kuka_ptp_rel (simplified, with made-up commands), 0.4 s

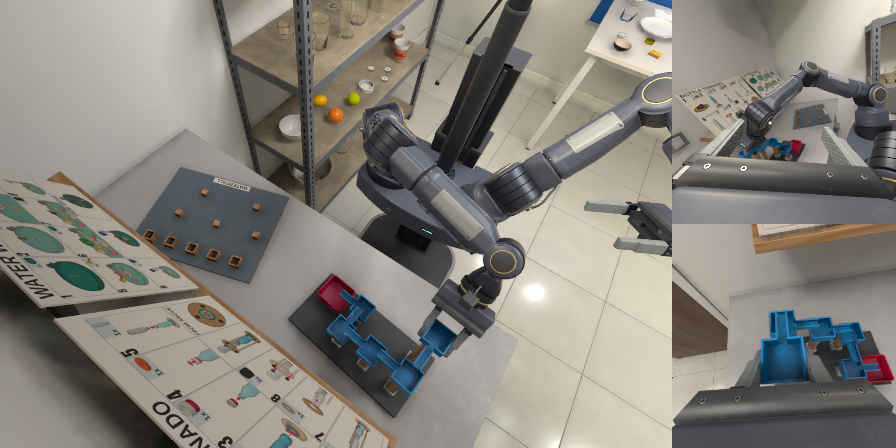R joints -37 65 37 62 95 -79 88, 540 201 277, 66 -9 -74, -13 -99 0, 52. L joints -19 -32 -60 102 42 102 58, 233 350 474, 44 -89 -7, -84 -39 -39, 110. Torso joints 511. Base. Camera 813 100 1021, -45 -26 -86, -56 83 4

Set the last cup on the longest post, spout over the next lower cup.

R: PTP_REL {A1 0.28, A2 0.89, A3 -0.70, A4 1.65, A5 -1.11, A6 1.33, A7 2.37}
R: GRIP(42.1)
